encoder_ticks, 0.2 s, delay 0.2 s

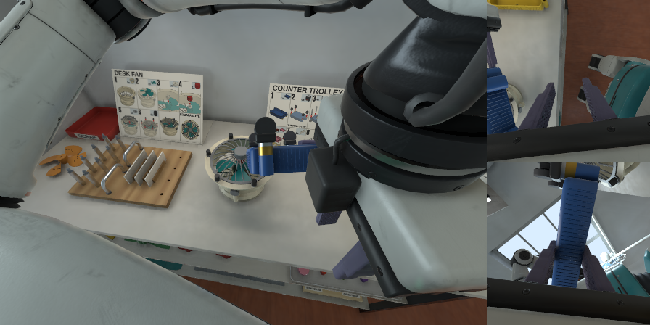R joints 77 27 -96 61 -2 81 28, 462 17 301, -43 90 0, -63 -30 -71, 44. L joints 112 10 -75 117 -69 90 -133, 261 -42 363, 8 -14 -99, -90 -44 -1, 52. Torso joints 371. Base. Head 23 48. Camera 143 30 598, 62 26 -74, 39 -92 0
2920,2357,953,2743,2028,2965,2364,44,3327,2161,1199,3379,1267,3077,536,52,371,0,0,2048,2309,2594

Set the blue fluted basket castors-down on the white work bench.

2967,2426,889,2840,2085,2946,2683,35,3326,2158,1199,3379,1265,3073,538,52,371,0,0,2048,2309,2594
